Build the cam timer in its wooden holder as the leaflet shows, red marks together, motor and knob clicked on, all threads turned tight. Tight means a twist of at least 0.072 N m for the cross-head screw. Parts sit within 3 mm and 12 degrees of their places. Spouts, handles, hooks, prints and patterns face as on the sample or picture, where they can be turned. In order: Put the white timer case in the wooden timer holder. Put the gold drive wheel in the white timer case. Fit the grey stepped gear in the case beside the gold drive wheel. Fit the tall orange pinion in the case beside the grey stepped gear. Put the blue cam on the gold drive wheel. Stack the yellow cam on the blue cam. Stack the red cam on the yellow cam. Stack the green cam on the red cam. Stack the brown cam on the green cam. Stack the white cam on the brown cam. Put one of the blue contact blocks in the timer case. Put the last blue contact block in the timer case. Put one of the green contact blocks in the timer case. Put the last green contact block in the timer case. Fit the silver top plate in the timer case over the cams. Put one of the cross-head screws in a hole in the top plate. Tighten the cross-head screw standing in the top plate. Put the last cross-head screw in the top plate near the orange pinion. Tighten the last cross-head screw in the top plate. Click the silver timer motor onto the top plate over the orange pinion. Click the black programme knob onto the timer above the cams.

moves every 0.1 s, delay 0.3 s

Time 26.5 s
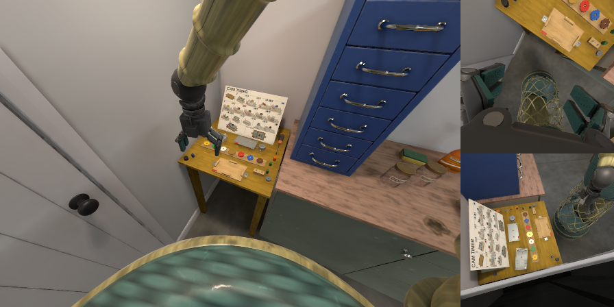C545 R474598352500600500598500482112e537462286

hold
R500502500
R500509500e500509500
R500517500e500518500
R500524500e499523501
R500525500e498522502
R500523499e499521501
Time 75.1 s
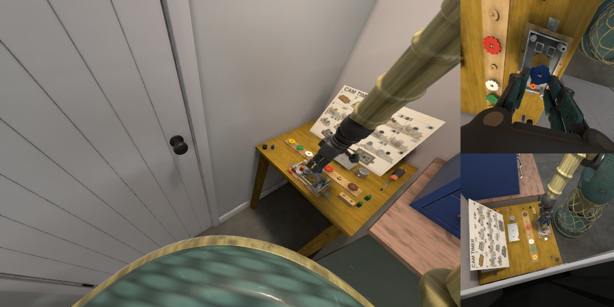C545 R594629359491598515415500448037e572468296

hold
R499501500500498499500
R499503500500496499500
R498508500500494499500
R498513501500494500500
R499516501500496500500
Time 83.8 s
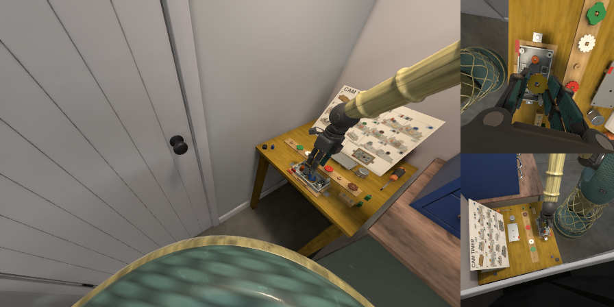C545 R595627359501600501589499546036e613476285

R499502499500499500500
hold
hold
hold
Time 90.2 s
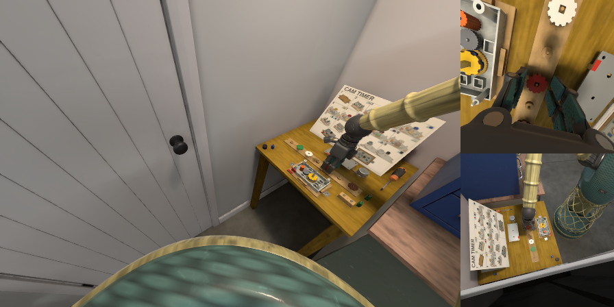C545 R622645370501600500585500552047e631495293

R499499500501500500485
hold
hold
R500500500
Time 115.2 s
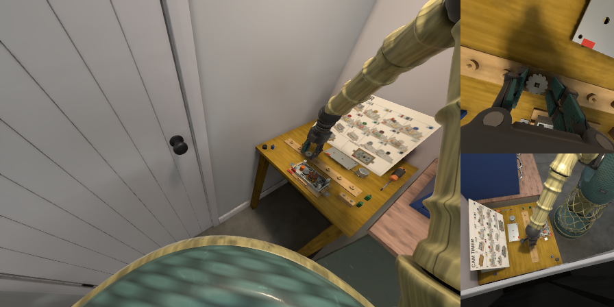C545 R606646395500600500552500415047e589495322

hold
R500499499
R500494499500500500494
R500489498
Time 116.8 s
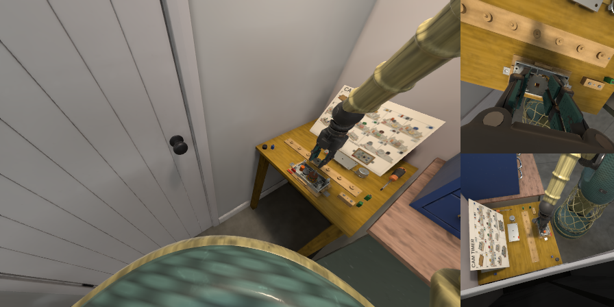C545 R596626359501600501552500415035e582469295

R499506499
hold
hold
R500500500
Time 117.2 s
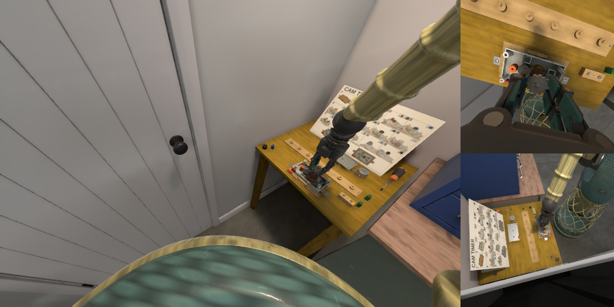C545 R596629356501600500552500415035e581469295

hold
R499500500
R499500500
hold
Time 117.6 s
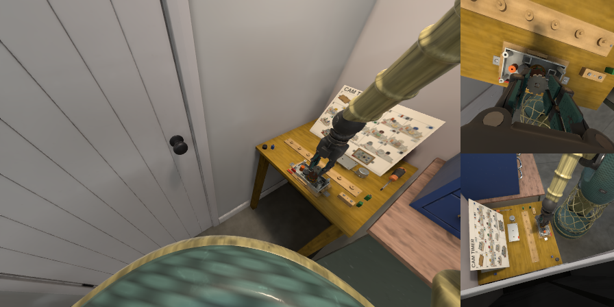C545 R596630356501600500552500415035e581469295

hold
R499505500
R499511499
R500517499
R500518500
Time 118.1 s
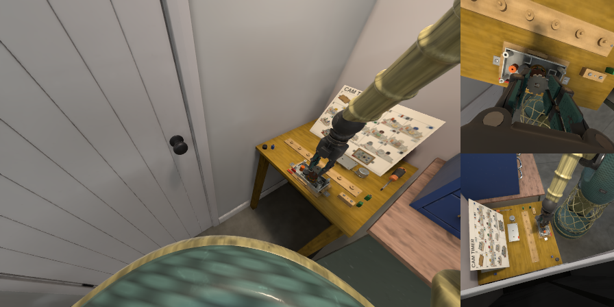C545 R595630356501600500552500415035e581470296

R500515500
R499510500
R499505500
hold
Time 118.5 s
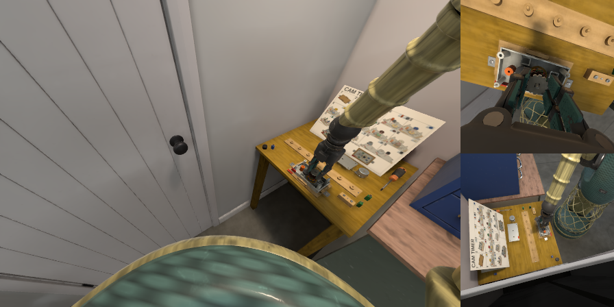C545 R595638356500600500552500415035e582474301

hold
hold
R499499500500500500510
R499499500500500500506
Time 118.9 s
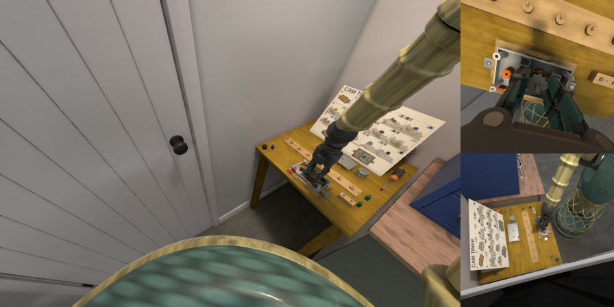C545 R595639356501600500552500415035e582474302

hold
R500500500
R501497500
R501492499
R500483501500501499500
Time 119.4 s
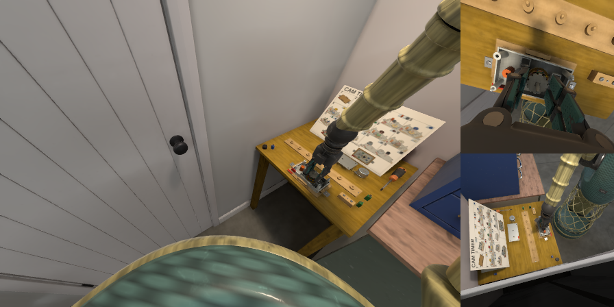C545 R595639356501600500552500415042e582474302

R500473503
R504472515502499497467
R511479533505498494500
R516487546506498492500e481505512
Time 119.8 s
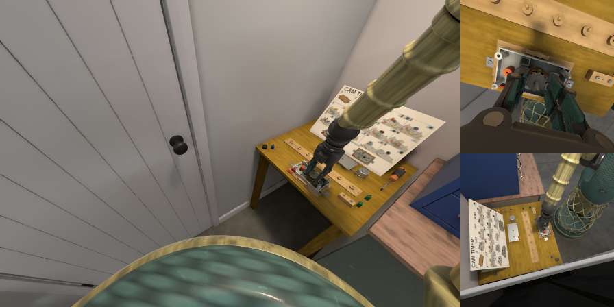C545 R595632356501600500551499414042e580470297

R517491551506498491500e480509518
R518492551507497490500
R518492550508497490500
R517493551508498490500
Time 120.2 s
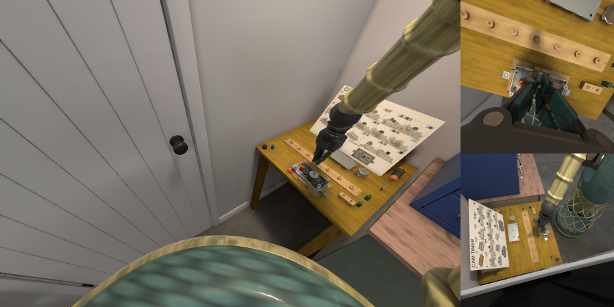C545 R601625371510599507554500416007e573471301

R517494552507498490500
R516494552507497490500
R516494551508497490500
R517494549508497491500
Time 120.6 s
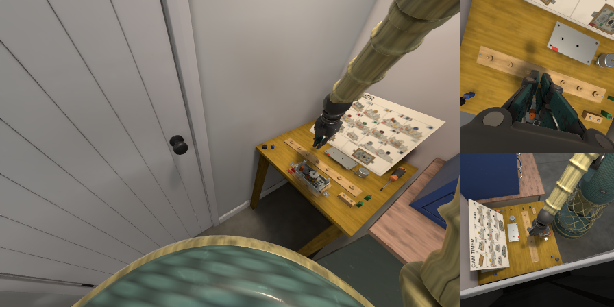C545 R608622393523596517557501418007e563478311

R517494548507497491500
R517495547507498491500
R515496546507498491500
R515495545507498491500
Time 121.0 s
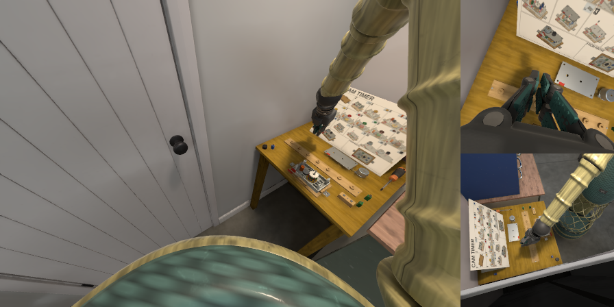C545 R616619415534590527560501420007e556487321

R515496543507498491500
R516497541507498492500
R515497539506498492500e495527519
R514497535506498493500e496526517
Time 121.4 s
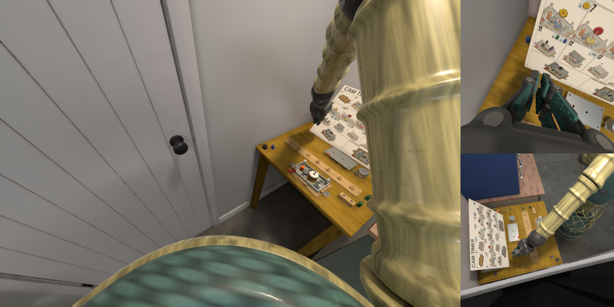C545 R622617434544582536562501422007e550499331

R511499531505498494500e495525515
R509500526504498495500
R508501522503499496500
R511504516502499497500
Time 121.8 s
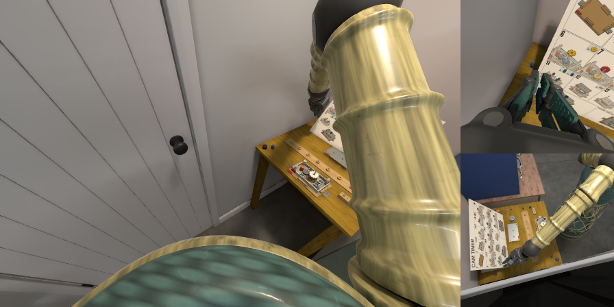C545 R629616452552573544565500424007e549510338

R511508513502499498500
R511511510
R510513510
R509512508
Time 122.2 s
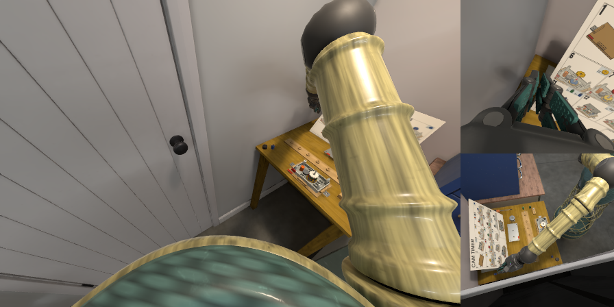C545 R633618460554570547566500425007e551518342

R508510507
R505506504
R502502501
hold
